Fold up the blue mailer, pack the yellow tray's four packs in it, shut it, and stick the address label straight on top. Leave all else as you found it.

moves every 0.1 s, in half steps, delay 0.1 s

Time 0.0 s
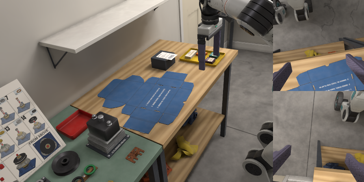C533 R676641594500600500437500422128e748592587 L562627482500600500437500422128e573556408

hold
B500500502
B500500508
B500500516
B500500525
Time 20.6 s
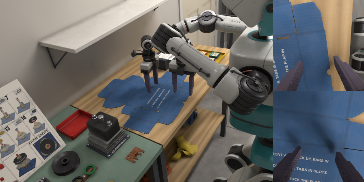C533 R497682530500600500549500587080e570598529 L535682507496600501587504452072e515578445

L500500500
hold
hold
hold
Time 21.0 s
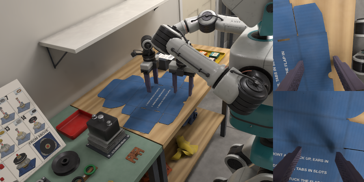C533 R497682530500600500548500587080e570598529 L535682508496600502587504452069e515578445

R502510500 L500508500
R504520500 L500518500500502500500
R502528500 L500522500
R500530500 L500520500
R500528500 L500518500
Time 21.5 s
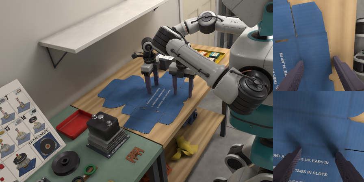C533 R497687530500600500548500587080e570601529 L535686508496600502587504451069e515581446

R500530500 L498514500
R500532500 L498512502
hold
hold
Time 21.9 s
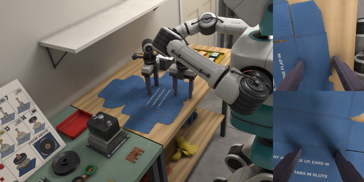C533 R497687530499600500549500587080e570601529 L535687507497600502587504451069e514581446

R500534500 L486510507
L477506511
L475504513500500502503
L484500509
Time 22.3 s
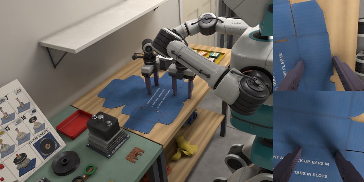C533 R497687530499600500549500587080e570602529 L533687508497600502587503451070e514583446

L486498507
L488494507
L488488507500500498500
L488486507498500494500
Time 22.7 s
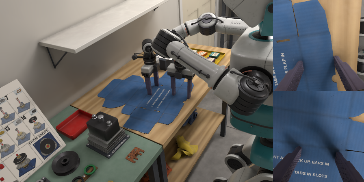C533 R497687530499600500549500587080e570602529 L533686508497600501587503451072e513582446

L486488507496498492500
L486486509496498490500
L484484509498500492500
L484482509498500494500
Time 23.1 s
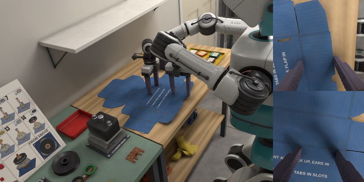C533 R497687530499600500549500587080e570602529 L531683509504600498587495451071e511585445

L494486506
L496490504500500502500
L510502496507500512500
L523516487511500521500e526452501
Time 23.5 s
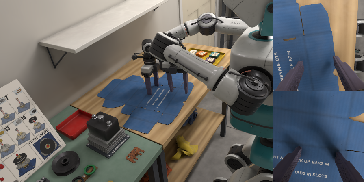C533 R497687530499600500549500587080e570602529 L531680510504600498587496451071e512582444

L521530489509500518500e528464509
L508538496506500510500
L488528505502500504500
L479508511500500502500
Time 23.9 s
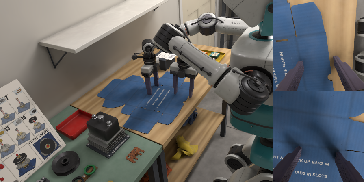C533 R497687530499600500549500587080e570602529 L535686507492600504587509451071e516578446

L483494511502500506500
L490486506507500512500
L490478506509500518500
L494478504509500516500e516472495
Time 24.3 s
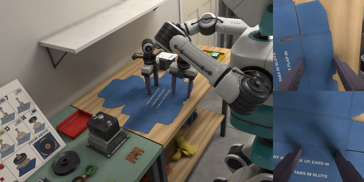C533 R497687530499600500549500587080e570602529 L532684509486599508586516452071e519574446

L492474506507500512500e502484490
L486470507504500508500e500486490
L480466509504500510500e505480490
L479464513505500512485e512476491
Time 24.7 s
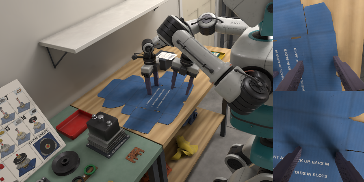C533 R497687530499600500549500587080e570602529 L530677510477596513584527453071e520570444

L477466513507500512500e514476493
L475472515507500512466e512478493
L473484515504500510500e512488499
L469496518505500512460e510494503
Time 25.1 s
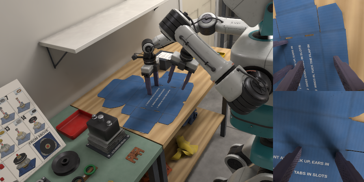C533 R497687530499600500549500587080e570602529 L525670513468593518581537455061e523566443

L467504518507500514475e502506506
L465510520509500514500e492516506
L461518522509500516500e487526511
L459522522509500516500e485532513
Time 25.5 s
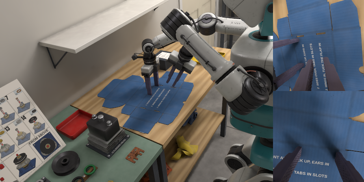C533 R497687530499600500549500587080e570601529 L518670516459588523577548457025e522569445

L465530520509500516500e487536515
L471532517509500516500e487540515
L479534513507500512500e485542513
L483532511504500508500e484540509
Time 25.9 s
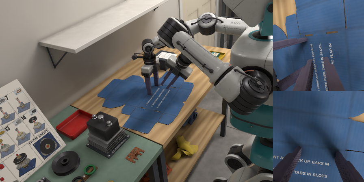C533 R497687530499600500549500587080e570601529 L512676520449581529570559461025e519578448

L486528509e484536505
L492522504500500502500e486528501
hold
L496506502
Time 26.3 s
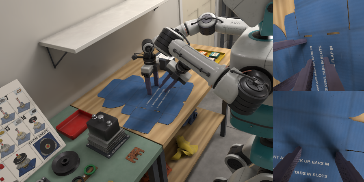C533 R497687530499600500549500587080e570602529 L510681521446579530569562461025e516584449

hold
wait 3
L496504502
L496506502
L496506502
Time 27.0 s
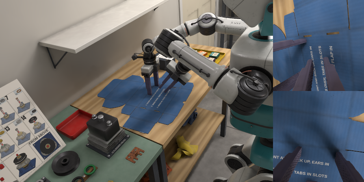C533 R497687530499600500549500587080e570602529 L510681521446579530568562461025e516584449

hold
hold
L518496491493500488510
L543488478489500477526
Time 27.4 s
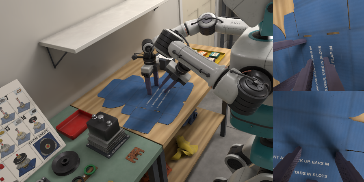C533 R497687530499600500549500587080e570602529 L511681520449581528571559460025e516583448

L562482467482500467500
L578488458476500457537
L584506456471500447500
L578526458469500443503
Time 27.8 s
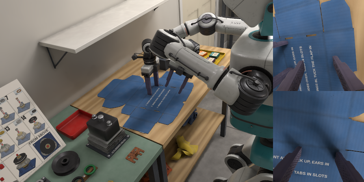C533 R497687530499600500549500587080e570602529 L528678511476596514584527453068e510583442

L549540474478500459500
L518544491489500479500
L502536500
L496526502498500498500
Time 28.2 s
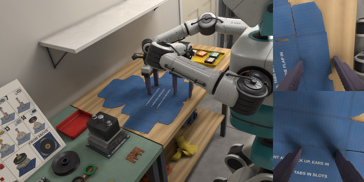C533 R497687530499600500549500587080e570601529 L534686507496600503587505451071e507592443

L496516502
L496510502
hold
hold
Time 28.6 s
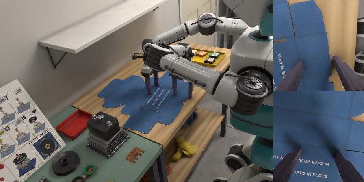C533 R497687530499600500549500587080e570602529 L534687507497600502587504451071e507593443

L484510509
L475510513
L477508513
R502534498 L482506509
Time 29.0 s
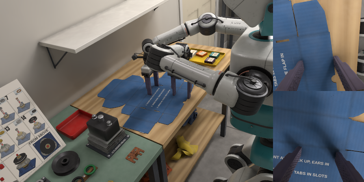C533 R497687530499600500549500587080e570602529 L533687508497600502587503451071e507594443

L482502509
L484500509
L484496509
L484494507500500500500
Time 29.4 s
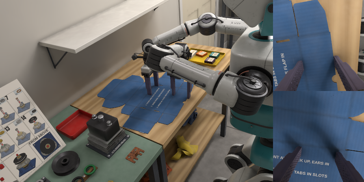C533 R497687530499600500549500587080e570602529 L533687509497600501587503451072e507594443

L484490507500500498500
L484490509498500496500
L484490509498498494500
L484490509498498494500
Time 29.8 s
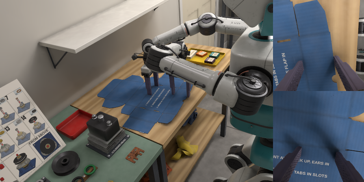C533 R497687530499600500549500587080e570602529 L532685509503600498587497451072e506595443

L482486509498500494500
L482482509498500496500
L481484511
L488488507
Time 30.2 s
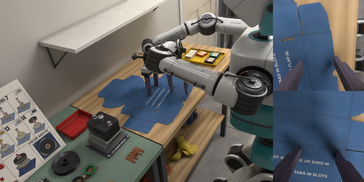C533 R497687530499600500549500587080e570601529 L530681510506600497587493451071e506595442

L494494504
hold
hold
hold
R500510498 L485502481500500502492
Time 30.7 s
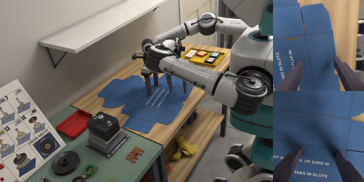C533 R497687530499600500549500587080e570601529 L530680510506600497587493451071e506595442

R500490504500500498484 L470500457502500504478
R505478522500500500500 L449498434504500508500e463470432
R510470544500500504462 L432496421506500510462
R515478565502500508500 L410496422504500510500
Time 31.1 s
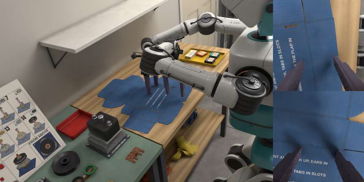C533 R498684534500600500549500587080e572599531 L521680499501600500587499451052e498589428

R516486581507500512460 L390500429502500508480
R518490589509500516466 L379502446502500506500
R520494587509500516471 L372502462502500506489
R520500581507500516500 L368504472e490510464
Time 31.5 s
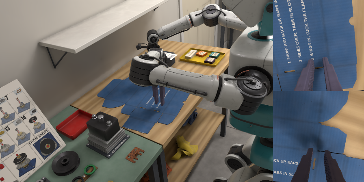C533 R502680551490599506549500587011e582593544 L496679486496600503587505451012e492591411

R518506573507500514494e546502544 L369506476500500504491e493514478
R517510557504500508500 L377504480
R514514537502500504500 L389508481500500504500
R509510520 L415518488
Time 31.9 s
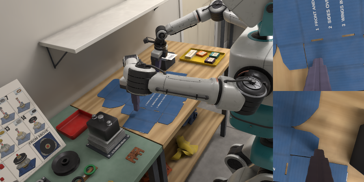C533 R506682566481598509549501587000e590594551 L468680481494600504587507451000e490595408

L446522495
R500502500 L474514499
hold
hold
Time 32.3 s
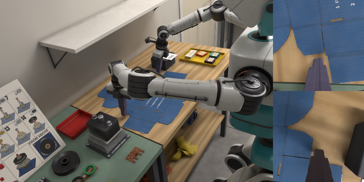C533 R507683567481598510549500587000e591595551 L457684480493600504587508451000e490598410

hold
hold
hold
L502500500
L502498500
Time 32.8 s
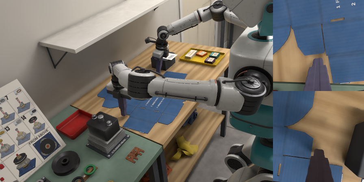C533 R507683567481598510549500587000e591595551 L458683480493600504587508451000e490598410

L502498500
hold
hold
R500512498 L502512500
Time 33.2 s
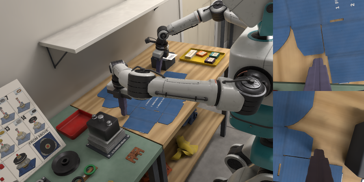C533 R507683567481598510549500587000e591595551 L458683480493600504587508451000e490598410

R500522496 L504522498
R500524498 L504524500
R502516498 L502516502
R504508494 L508508502
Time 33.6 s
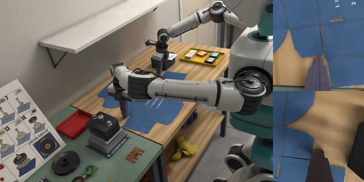C533 R507687567481598510549500587000e590597551 L458687480493600504587508451000e490600410

R507504490 L514504503
R515504489500502498500 L518504505
R528504491500504498500e523498517 L520504507500504500500
R544504494498506498500e537496526 L525504511502508500500
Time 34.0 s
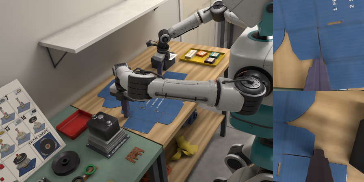C533 R509687565481598511550500587000e593595553 L461687481492600504586509450000e490599410

R556504495498510498500e547488528 L529504513500510498500
R566504495500512498500e549486528 L533504514500512498500
R572504492498512498500e558490529 L537504516500514498500
R574504492498512496500e559494527 L539504518500514498500
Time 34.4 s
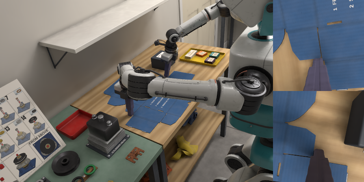C533 R522687563481597512557501582000e605592559 L467687483492600505582509443000e490598410

R572504492498512496500e553494521 L539504520500512498500
R568506491500512496500e549504520 L537504518500512498500
R564506491500512496500e553508519 L535504516500512498500
R554506493498510498500 L529504515500510500500
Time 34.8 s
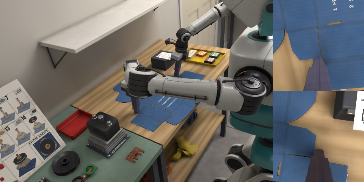C533 R536687561482597514564501577000e617592564 L474687486493600505576509436000e491598412

R544506496498508496500 L525504513500508500500
R530506497 L518504509
R520504497500504496500 L512504507500504498500
R512502501 L504502504
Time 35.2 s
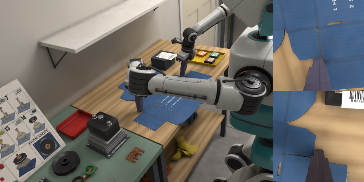C533 R543687560483598514567501574000e622592565 L478687488493600505573509433000e491597414

R504498508498500498510 L498494502500500500510
R498486506 L498476500502500500500
R494474500500500498520 L508456498502500500521
R491470488500500498500 L544462494502500502500
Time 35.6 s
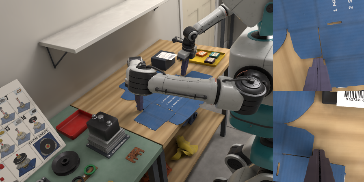C533 R543684561485598514568500574020e623591565 L478682488494600506573509432021e491595412

R489476479496500496514 L582476492502500504513e505462484
R482486465494500494500 L604488489504500506500
R476492453494500492516 L613492486504500506511
R473496443494500490500 L617494486504500504500
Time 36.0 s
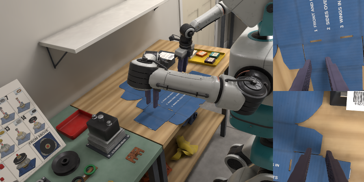C533 R540680553489599510568500574050e617590563 L500678485489599509573514433045e492587410

R473498439492500490514 L618496490504500504510
R471500439490500491500e445496477 L612498496504500504500
R471500441492500490509 L606498503504500504506
R471502445494500492500 L601500511504500504500e529480565
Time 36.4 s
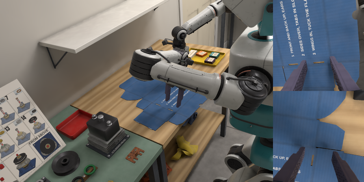C533 R533680540496600503568500574073e604589558 L525678484485598513572520433061e496583418

R474504451494500494505 L595502519504500504505
R478504461 L589504526504500504500
R479504471498500500500 L582506530506500504503
R481504475498500500500 L576506532506500504500
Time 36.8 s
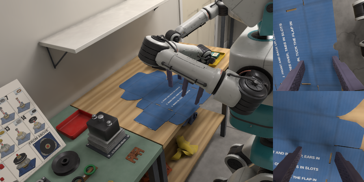C533 R528681531499600500568500574078e596590554 L545678489481597517571525434069e505581435

R483504479 L570506535504500504500
R490502491 L556506531504500504500
R498502498500500500503 L543504524
L525502513502500500500
